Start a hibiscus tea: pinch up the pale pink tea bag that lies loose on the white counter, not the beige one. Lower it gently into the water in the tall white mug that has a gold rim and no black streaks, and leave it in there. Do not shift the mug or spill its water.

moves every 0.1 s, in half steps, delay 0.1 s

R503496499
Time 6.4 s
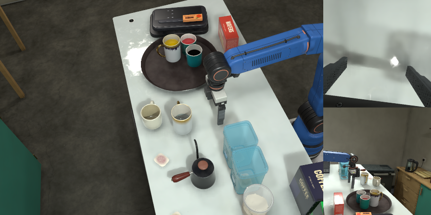C555 R526804458499600500522500402128

R503490499
R503482499499498502500
R505466497
R508446494499496504500
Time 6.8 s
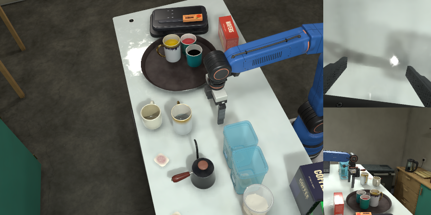C555 R526802458499600500523500403128

R511428491498494506500
R516410489498492506500
R521400486498490506500
R527394481498490506500
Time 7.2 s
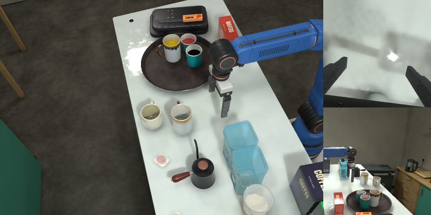C555 R529785456495600498527500404128

R534394480498490508500
R539396477496490507500
R545398473496488507500
R548404469498488508500
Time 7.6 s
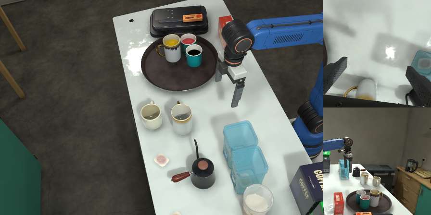C555 R536763451490599495535499406128

R553406467498490508500
R558408464496490505500
R560416465496490505500
R558424464496490505500
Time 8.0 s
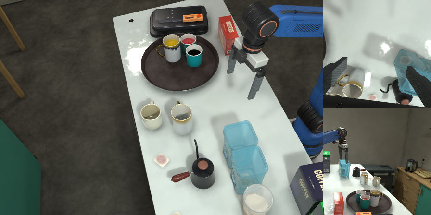C555 R548743444485599493542500409128

R555434467498492506500
R550446470499494504500
R542456474497494503500
R534464480497494501500
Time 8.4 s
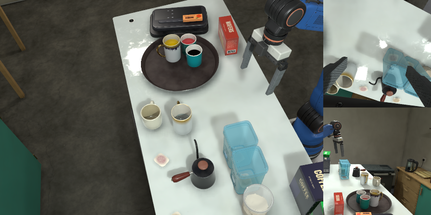C555 R559730437481598491547501412128

R526474485497496501500
R516482489
R510488495
hold
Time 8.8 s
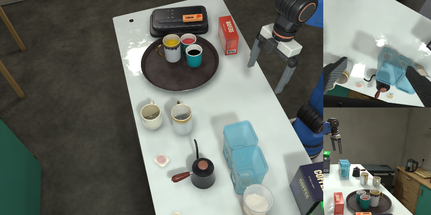C555 R564726435480597489549500413128

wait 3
R504496499
R507494498
hold
hold
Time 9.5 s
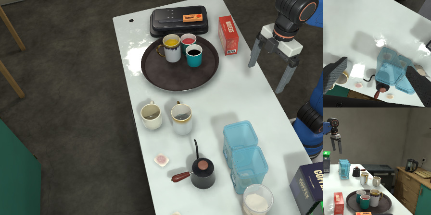C555 R564725435481597489549500413128

R500498500500500500480
R492500498
R485504495499500502461
R470512490
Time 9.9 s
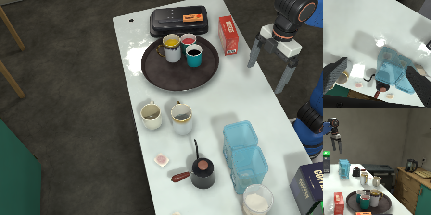C555 R563726434481597489549500413128

R454518487499500502460
R431528480499502502464
R419532478499502502461
R411538475499502502500
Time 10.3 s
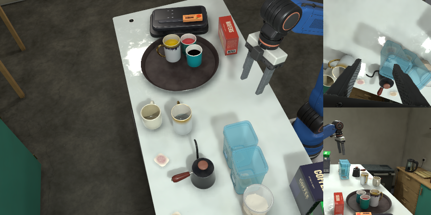C555 R550731431480597488549500413055

R407540476499504502481
R406542473499504504500
R406544473
R409546475499502504500
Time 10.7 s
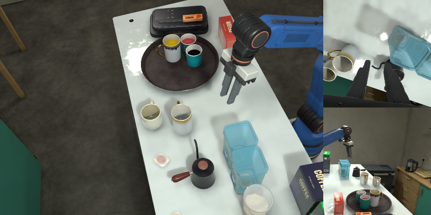C555 R530741425479597488547500412030

R410550473499502504500
R414550474499502504500
R414554474499502504500
R416558473499504504500
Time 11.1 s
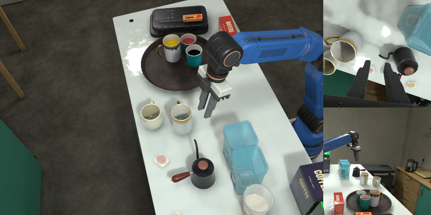C555 R509752420477597488546500411030

R418560473499504504500
R420564474499502504500
R425566473498502506500
R429572473
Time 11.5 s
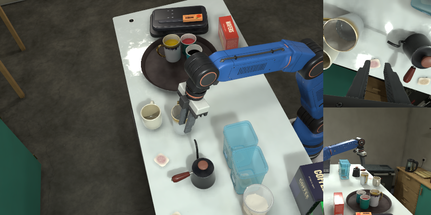C555 R491767414475596488544500410030

R433574474499502504500
R438574476499504504500
R450568479
R460560481
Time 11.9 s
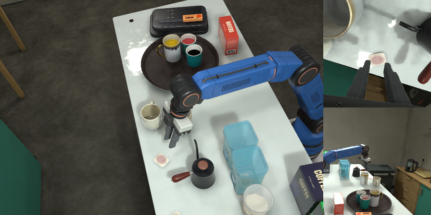C555 R476784408473596488542500409030

R468552483499502504500
R477544486
R484534491
R489520494
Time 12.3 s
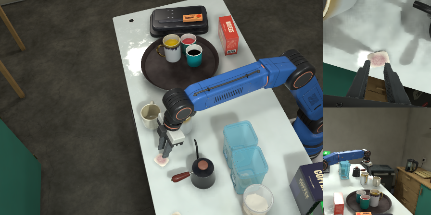C555 R470796405472595488541500409030

R493510496
R499504497
hold
hold
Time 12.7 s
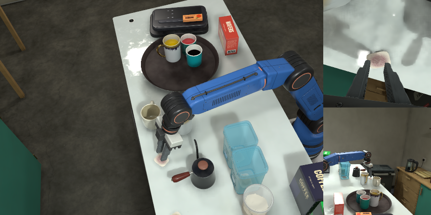C555 R468799404472595488541500409030

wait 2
R500500500
R501504498
R499508497
R499506496
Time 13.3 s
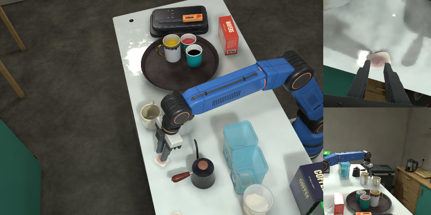C555 R468800404472595488541500409030

R501506498
R501506498500502500500
R501508498
R499508496
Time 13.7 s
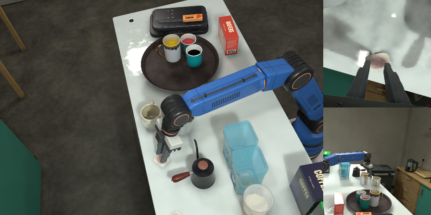C555 R467802404472595488541500409030

R499506497
R498508499
R498508499
R499506497
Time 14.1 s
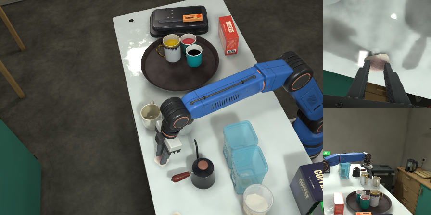C555 R467804403472595488540500409030

R499506497
R502496501
hold
hold
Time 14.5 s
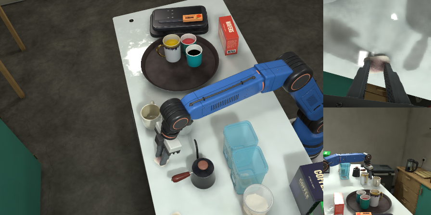C555 R466805403472595488540500409030

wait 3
R503498499500500500492
R503500499
hold
R502500501
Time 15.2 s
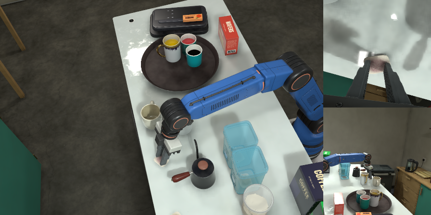C555 R467805403472595488540500409030

R502502501
R500502500500500500492
R500502500
R500504500500500500493
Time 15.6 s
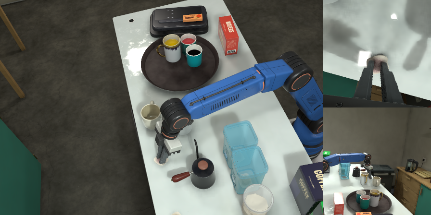C555 R467805403472595488540500409016

hold
R502504501500500500497
hold
R501506498500500500497
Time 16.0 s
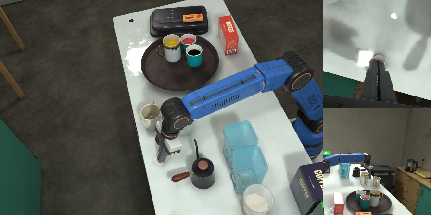C555 R467805403471595487540500409003

hold
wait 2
R502498501
R503488503
R504470506
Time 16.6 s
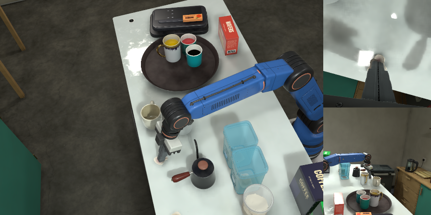C555 R467805403471595487540500409000

R506450508
R510430514501502498500
R513418519
R515410526501502498500
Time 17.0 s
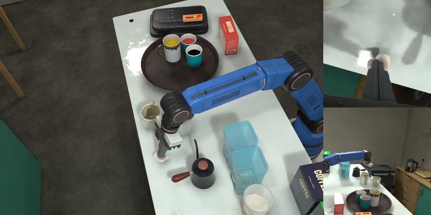C555 R468796405472595488540500408000

R519406531501502496500
R526408538502504492500
R531414548503504490500
R539428561504506487500
